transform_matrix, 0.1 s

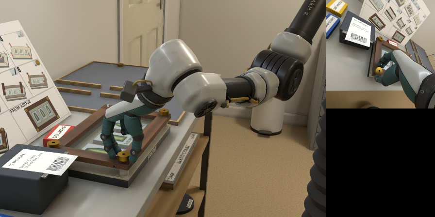R 530 -410 69, 0 1 -100, 3 -100 -1, 30, tips 14 24 124, 24 69 126, 6 69 125, -10 42 58, -22 41 52. Base. Camera 1056 69 434, -76 -55 -35, -60 80 3
matrix: 1.000 0.028 0.002 0.530 0.028 -1.000 0.006 -0.410 0.002 -0.006 -1.000 0.069; gripper: 0.030; thumb: 0.014 0.024 0.124; index: 0.024 0.069 0.126; middle: 0.006 0.069 0.125; ring: -0.010 0.042 0.058; little: -0.022 0.041 0.052
base: 0.000 0.000 0.000

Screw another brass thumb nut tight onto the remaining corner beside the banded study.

matrix: 0.842 0.539 -0.003 0.529 0.539 -0.842 0.007 -0.410 0.001 -0.007 -1.000 0.070; gripper: 0.032; thumb: 0.015 0.023 0.124; index: 0.024 0.070 0.126; ring: -0.010 0.041 0.062; little: -0.022 0.040 0.055
